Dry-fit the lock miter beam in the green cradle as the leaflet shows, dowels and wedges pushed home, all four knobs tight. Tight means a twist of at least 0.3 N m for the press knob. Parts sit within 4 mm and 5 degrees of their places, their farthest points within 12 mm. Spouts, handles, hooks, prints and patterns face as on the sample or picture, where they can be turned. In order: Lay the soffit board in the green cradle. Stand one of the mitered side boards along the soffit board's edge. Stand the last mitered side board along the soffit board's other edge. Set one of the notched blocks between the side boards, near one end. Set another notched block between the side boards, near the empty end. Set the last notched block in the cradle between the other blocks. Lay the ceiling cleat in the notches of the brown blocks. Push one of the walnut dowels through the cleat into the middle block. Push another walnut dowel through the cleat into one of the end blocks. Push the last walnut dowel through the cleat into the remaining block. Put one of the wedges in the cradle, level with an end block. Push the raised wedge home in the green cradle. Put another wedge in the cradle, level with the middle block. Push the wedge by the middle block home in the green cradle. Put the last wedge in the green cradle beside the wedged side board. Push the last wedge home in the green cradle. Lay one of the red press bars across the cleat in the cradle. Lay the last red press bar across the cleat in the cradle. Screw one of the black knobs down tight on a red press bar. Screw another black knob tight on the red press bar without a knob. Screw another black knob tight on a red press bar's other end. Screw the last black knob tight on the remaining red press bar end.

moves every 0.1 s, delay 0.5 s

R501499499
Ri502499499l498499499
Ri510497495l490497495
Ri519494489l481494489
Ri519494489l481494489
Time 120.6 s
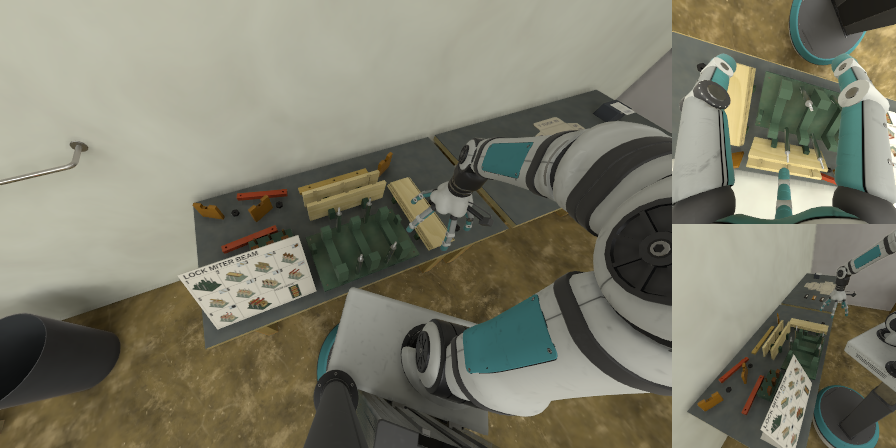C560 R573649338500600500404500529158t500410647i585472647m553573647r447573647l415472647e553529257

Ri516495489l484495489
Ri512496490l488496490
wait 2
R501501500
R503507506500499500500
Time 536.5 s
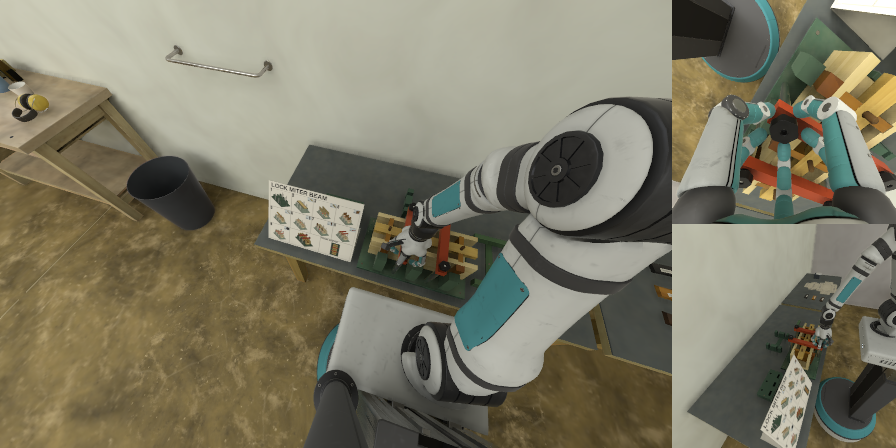C560 R558686326501600499546500589046t500469647i529491647m518525647r482525647l471490647e553534278

R501499499500446500500
R501499499500447500500
R501499499499447500500
R501499499499446500500
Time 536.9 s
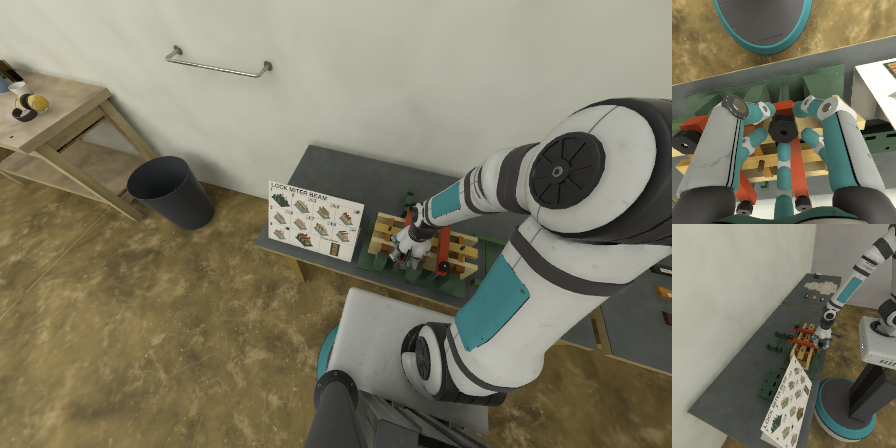C560 R557686326502600500460501592046t500469647i529491647m518525647r482525647l471490647e553534277

R501499499500447501500
R501499499500448501500
R501500499500448500500
R501500499500448500500
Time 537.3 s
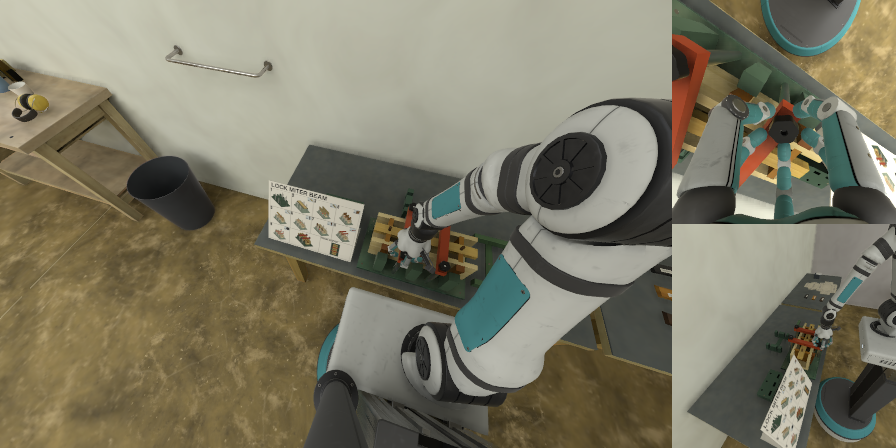C560 R558686326502600500411501545046t500469647i529491647m518525647r482525647l471490647e553534277

R501499499500447500500t500502500i497501500m498498500r501498500l502501500
R501499499500446500500t500506500i494502500m496495500r503495500l506502500
R500499499500451500500t500509500i491503500m494492500r505493500l509503500
R500499499500471500500t500505500i495502500m497495500r506492500l507502500
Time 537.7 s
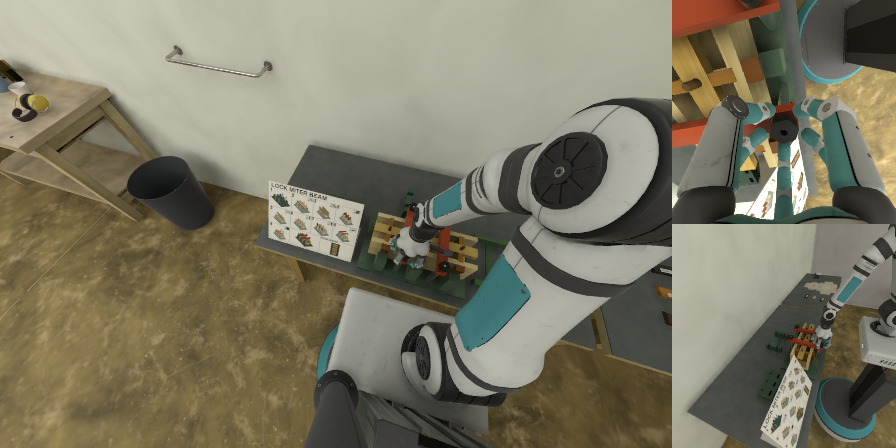C560 R558686326501600500408501461046t500469647i529491647m518525647r482525647l471490647e553534277

R501499499500490500500t500505500m497495500r503496500l505502500
Rt500502499i496501498m498497498r501499499l502501499
Rt500514493i479506489m488483489r511485489l519506489
R501500499500505500500t500525485i466510477m480471477r520473477l533511477
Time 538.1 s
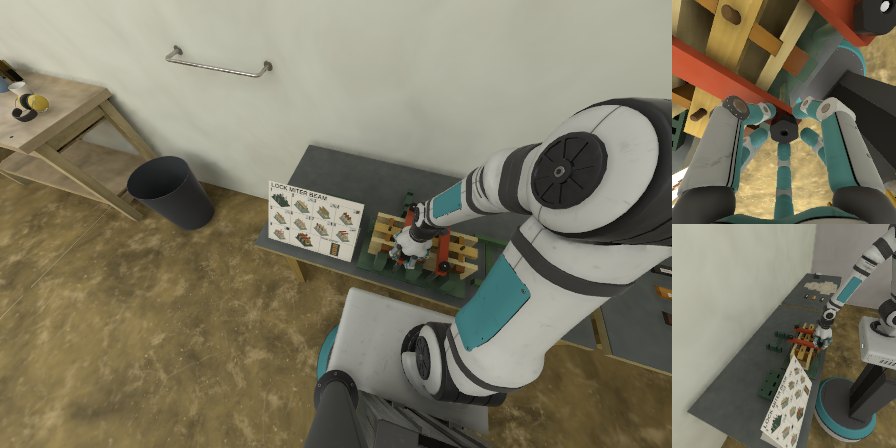C560 R558686326500600500454500411040t500473647i526492647m516523647r483523647l474491647e553534277

R501500499500524500500t500530480i460512468m476466468r524467469l540513468
R501499499500543500500t500530480i460513468m476466468
R501499498501551500500t500529480
R501499498501552500500
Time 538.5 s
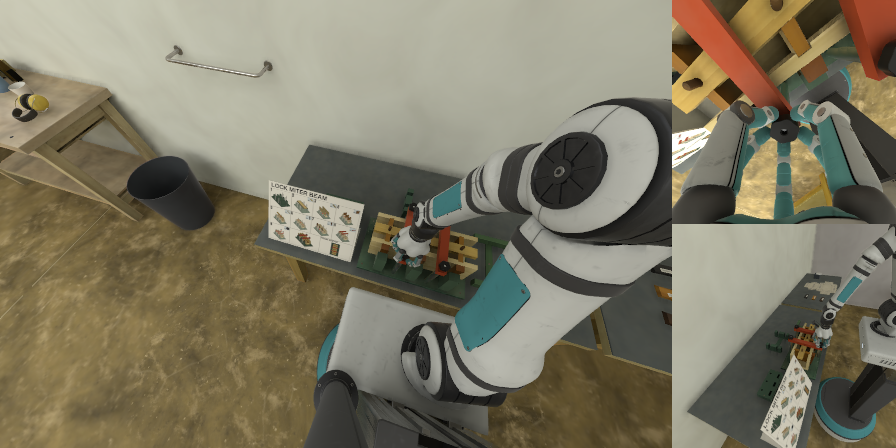C560 R557686326500600500469500405033t500476647i524493647m514520648r486520647l477492648e553534277

R500499498500552500500i461514469
R500499498500551500500
R500499498501551500500
R500499498501551500500
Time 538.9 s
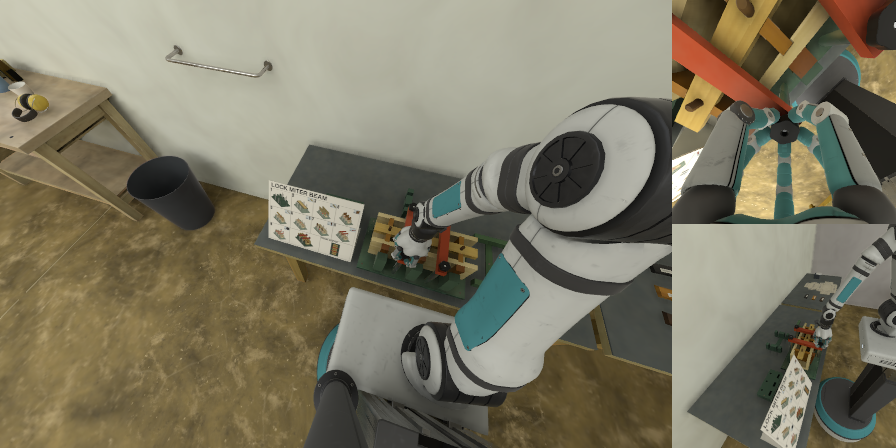C560 R558686326501600500426501433029t500478646i521493646m513519646r487519646l479493646e553534277

R500499499500552500500
R500498499500553500500
R500498499501553500500
R500499499501553499500
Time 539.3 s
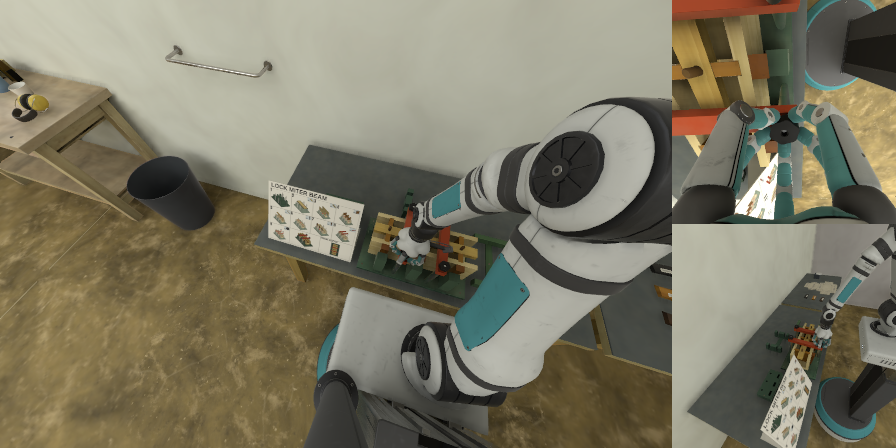C560 R557686326501600500400501493029t500478646i521493646m513519646r487519646l479493646e553534277

R500498499501554500500
R500498499501554500500i462514469m478466469r522467470
R500498499500554500500
R500498499500554500500
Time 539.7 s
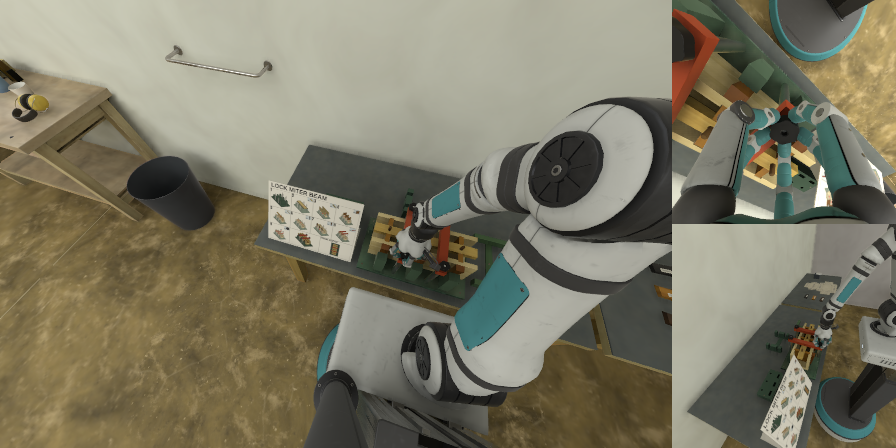C560 R557686326501600500423501564029t500478646i521493646m513519646r487519646l479493646e553534278

R501498499501554500500
R501498499501554499500
R501498499500554499500
R501498499500553500500m478465469l538514468
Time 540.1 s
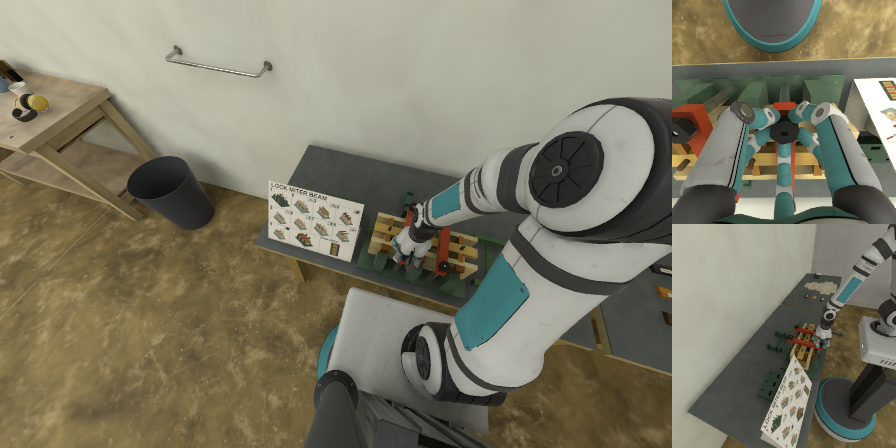C560 R557686326501600500491501600029t500478646i521493646m513519646r487519646l479492646e553534278

R501498499501553500500
R501498499501554500500
R501498499500554500500
R501498499500554500500
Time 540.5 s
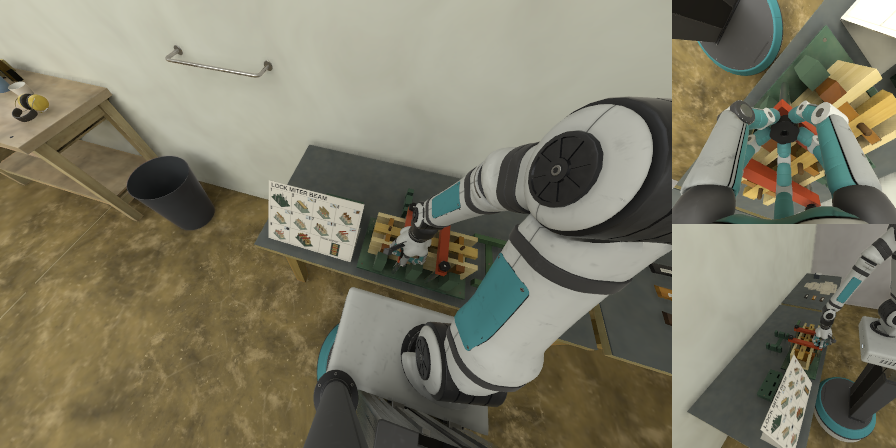C560 R558686326501600499572500569029t500478646i521493646m513519646r487519646l479492646e553534278

R501498499500554499500t500527482i464514471m479467470r521467471l537513470
R501498499501554499500t500514493i480508489m488482489r511482489l520507489
R501498499501553500500t500499500i499500500m500499500r501500500l501500500
R501498499501553500500i500499500m501500500r500501500l500499500
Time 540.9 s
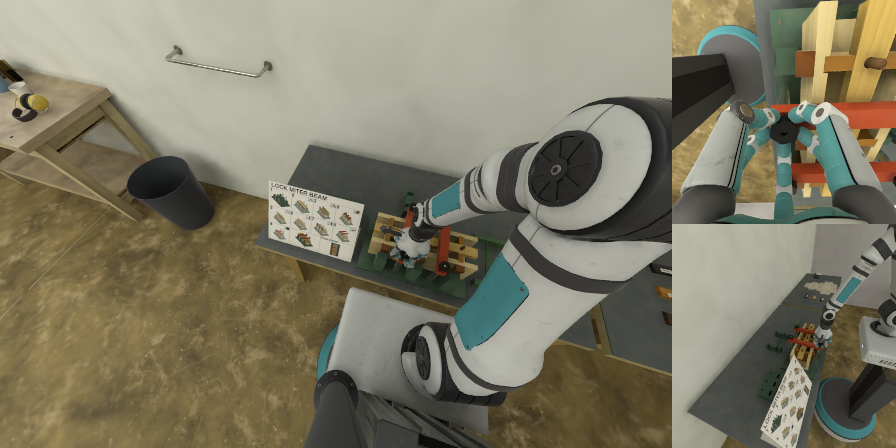C560 R557686326500600499600500507029t500478646i521493646m513519646r487519646l479493646e553534278

R501499499500554500500i500500499l500500499
R501499499500544500500t500500499i500500499m500500499r500500499l500500499
R501499499500523500500t500499499i501500499m500501499r499500499l500500499
Rt500495499i505499499m502504499r497503499l495498499
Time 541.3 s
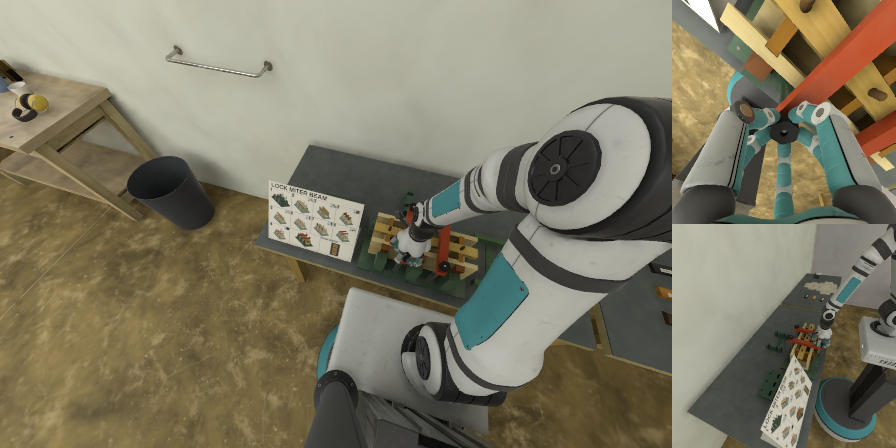C560 R557686326500600500575499434030t500478646i522493647m513519647r487519646l478493646e553534278

Rt500493500i507499499m503505499r496504499l494497499
Rt500495501i505499500m503504500r496504500l495498500
R501499498500500500500r498502501
R501499498500498500500m501500501
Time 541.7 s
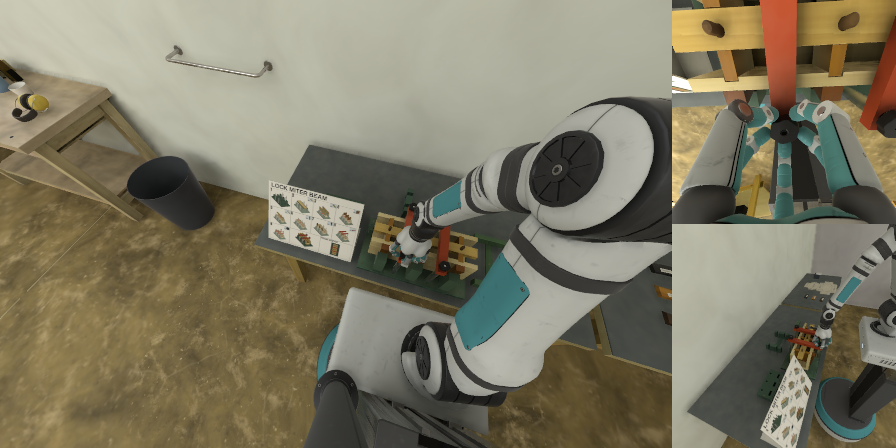C560 R558686326500600500517500402035t500475646i524492647m515521647r486521646l476493647e553534278

R501500499500480500500
R501500499500460500500
R501500499500449500500
R501499499500447500500
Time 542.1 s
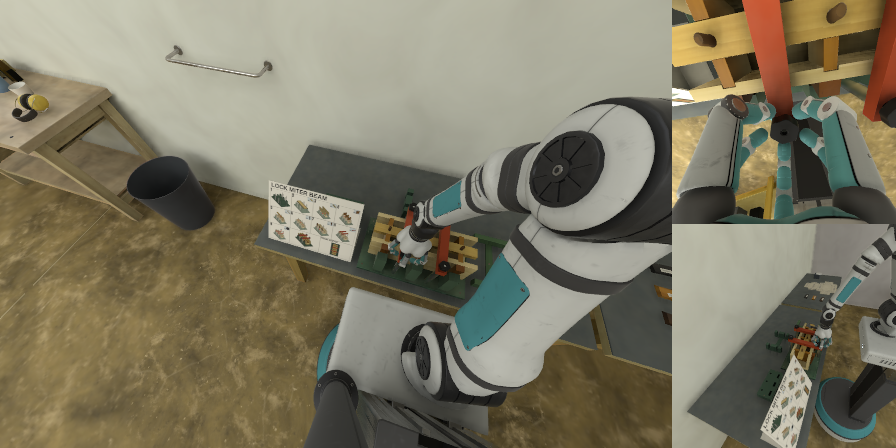C560 R557686326500600500516500401045t500469646i529491646m517525646r482525646l471491646e553534278

R500499499499447501500
R500499499499446501500
R501500499500446500500
R501499498500447500500
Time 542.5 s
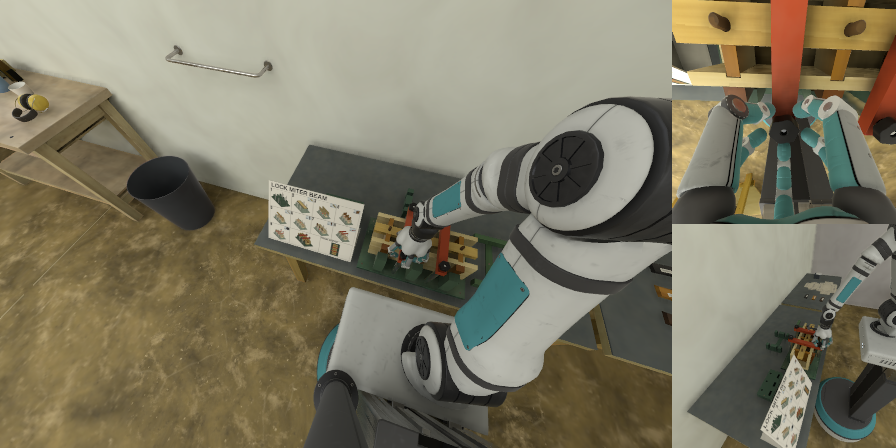C560 R558686326501600500552499414046t500469647i530490646m518525647r482525647l470490646e553534278

R501499498499447500500
R501499499499447500500
R501500499500447501500
R501499499500446501500
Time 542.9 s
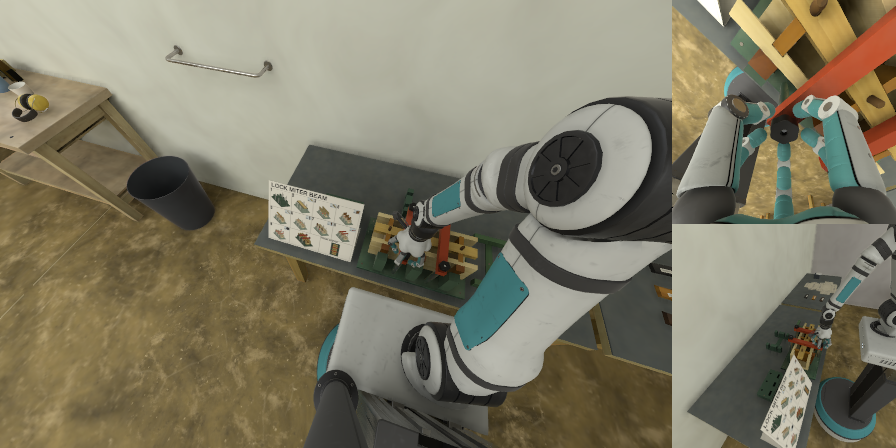C560 R557686326500600499597499477046t500469647i530490646m518525647r482525647l470490646e553534278

R501499499500446500500
R501499499499447500500
R501500499499447500500
R501500499500447500500
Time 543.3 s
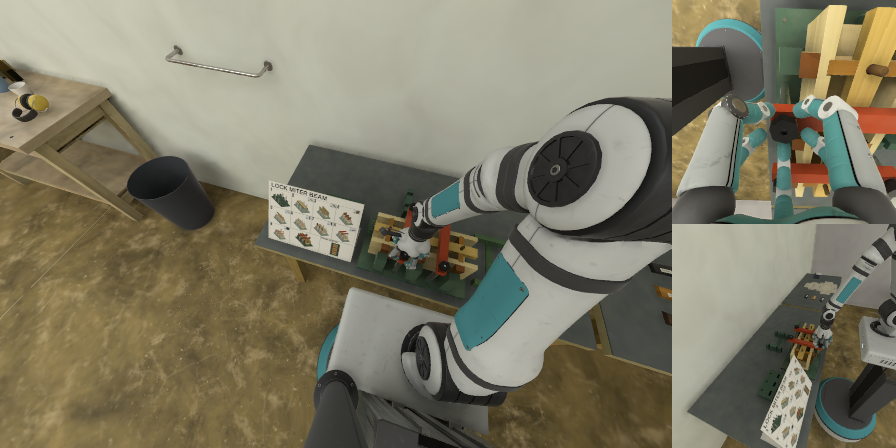C560 R557686326501600499585499552046t500469647i530490646m518525647r482525647l470490646e553534278

R500499498500446500500
R500499498499446500500
R501499499499447500500
R501499500500447501500
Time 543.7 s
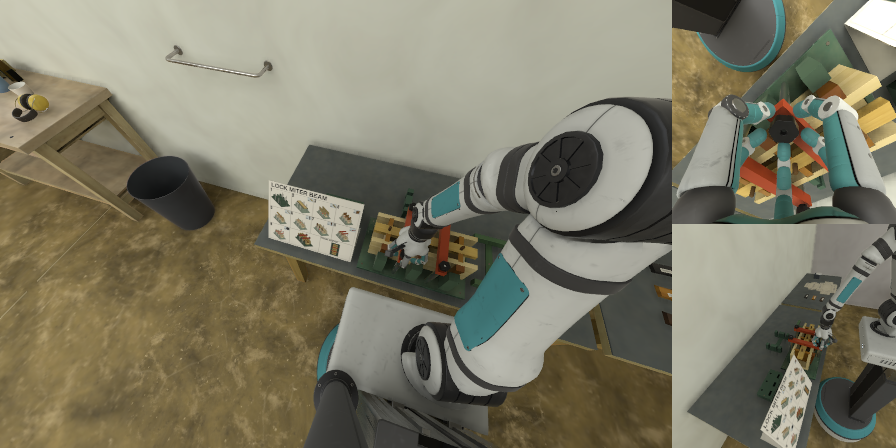C560 R558686326501600499523501597046t500469647i530490646m518525647r482525647l470490646e553534278

R501499499500447501500
R501499499500447500500
R501499499500446500500
R501499499500446500500
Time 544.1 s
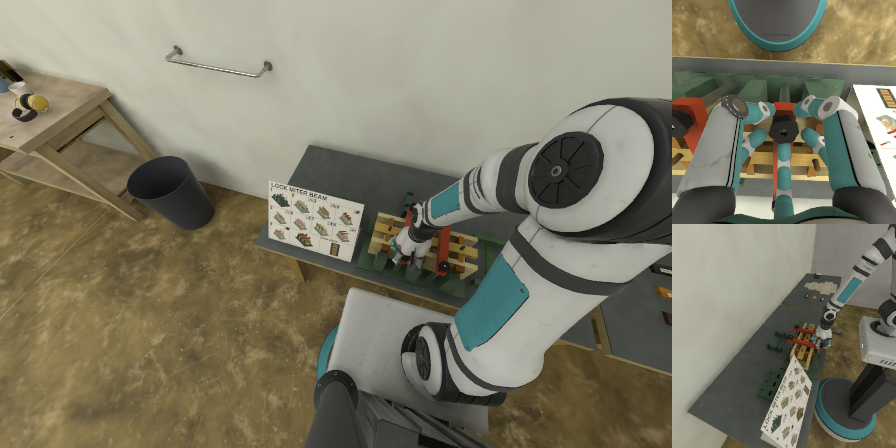C560 R557686326502600500447501585046t500469647i530490646m518525647r482525647l470490646e553534278

R501500499500447500500
R501500499499447500500
R501499499499446500500m499499500
R501499499500446500500t500504500i497501500m497497500r502497500l503501500
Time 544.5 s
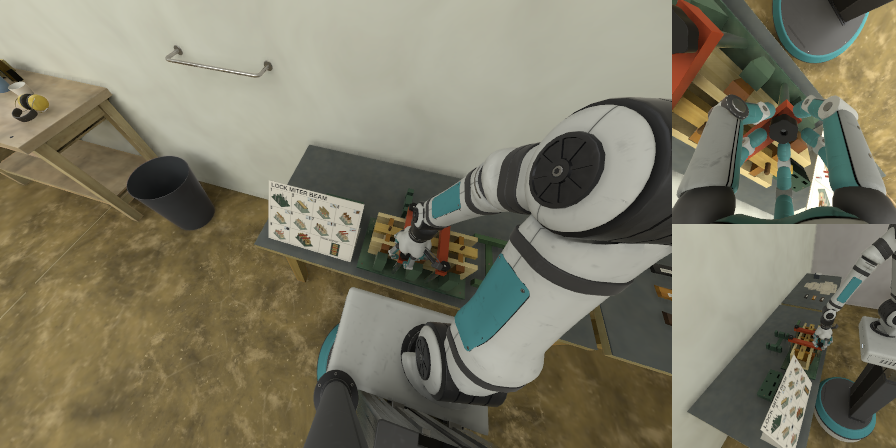C560 R557686326501600500403501523046t500469647i530490646m518525647r482525647l470490646e553534277

R501499498500447500500t500507500i494502500m495494500r504494500l506502500
R501499498500459500500t500510500i491503500m494492500r506492500l509503500
R501499499500479501500t500505500i490503500m497495500r503496500l510503500
Rt500499500i496501500r503496500l504501500
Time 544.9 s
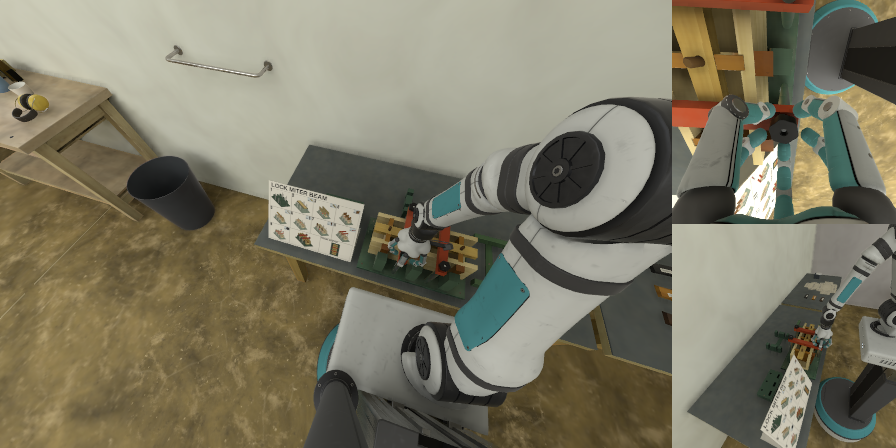C560 R557686326501600500421500439046t500469647i530490646m518525647r482525647l470490646e553534278

Rt500507497i492502496m494491495r506492496l508502496
Rt500519490i477507485m484478484r516478484l523507485
R500500499500512500500t500529481i465512472m477468470r523469471l536512472
R500500499500533500500t500531479i462513469m476466467r524467467l538513469
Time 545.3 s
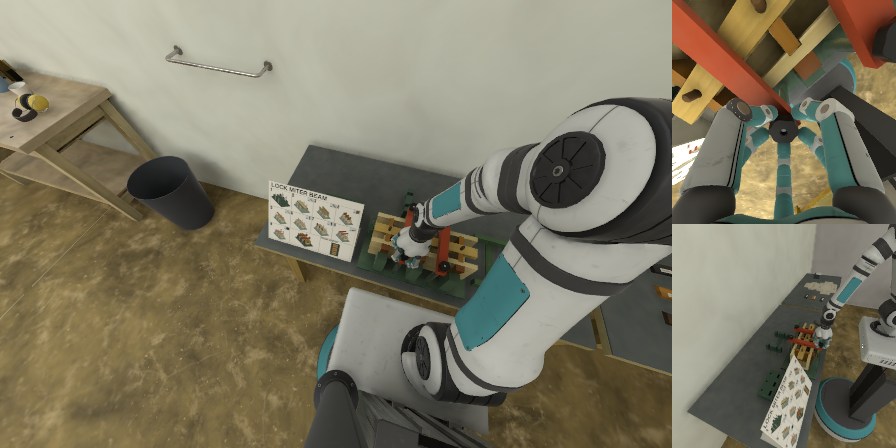C560 R558686326501600500466500406033t500476647i524492647m514520647r485520647l476492647e553534277

R501499499501548500500t500530480r523467469l537513470
R501499499501552499500i463513471l536513471
R500499499500551500500i464513471
R501499499500551500500r522467469
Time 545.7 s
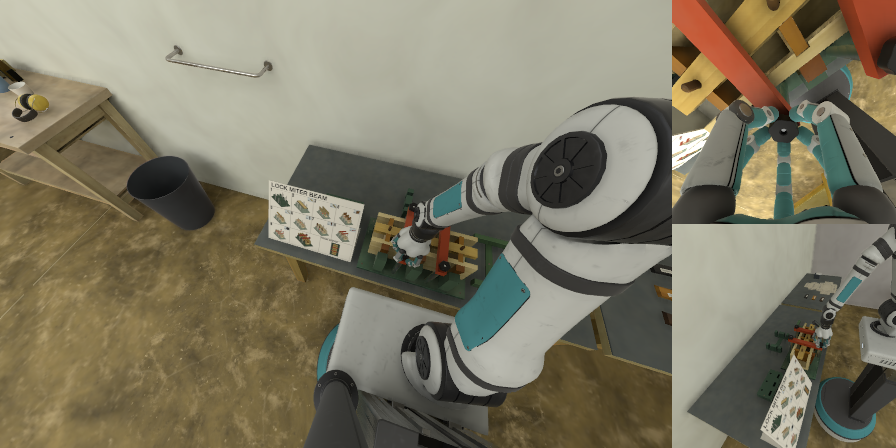C560 R558686326500600500466500406030t500477647i522492646m513519647r487519647l478492646e553534278

R501499499501551500500
R500499499501551500500
R501499499501552500500
R501499499500552500500
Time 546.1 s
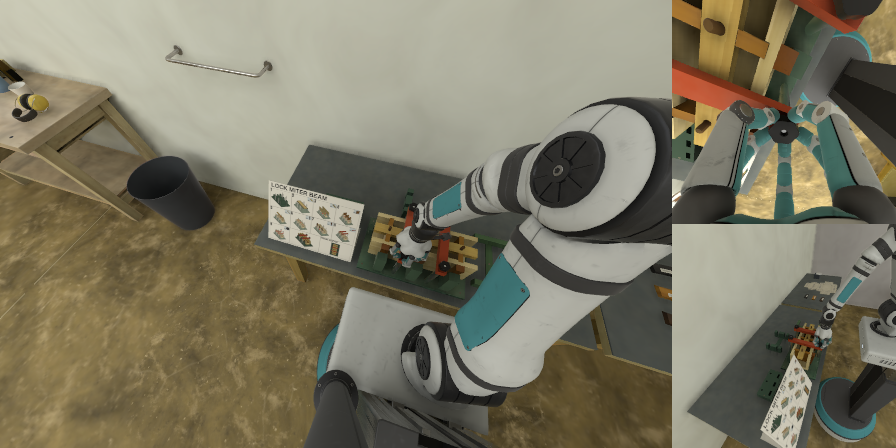C560 R558686326501600500410501456029t500478646i521492646m513518646r488519646l478493645e553534278

R501499499500553500500
R501499499500554499500
R501499499501554499500i464514471r522466469
R501499499501554500500
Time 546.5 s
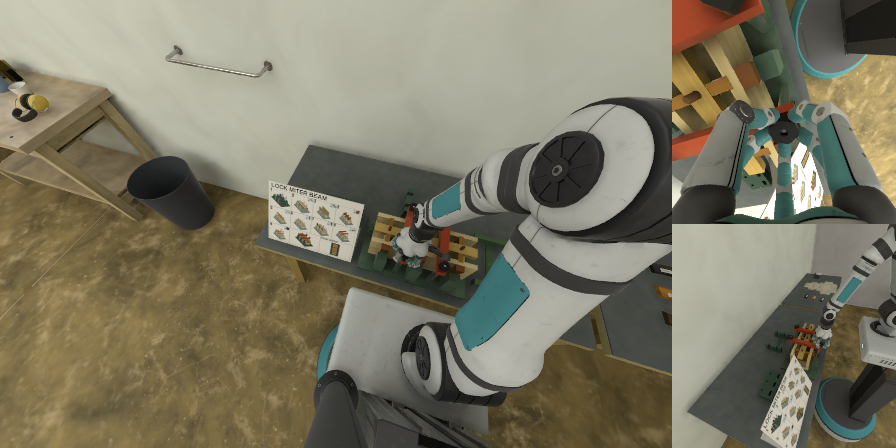C560 R557686326501600500402501521029t500478646i521492645m513518646r487519646l478493645e553534278

R501498499501553500500
R501498499500553500500
R501499499500554500500
R501498499500554500500i464514471m478466469r522466469l536514471
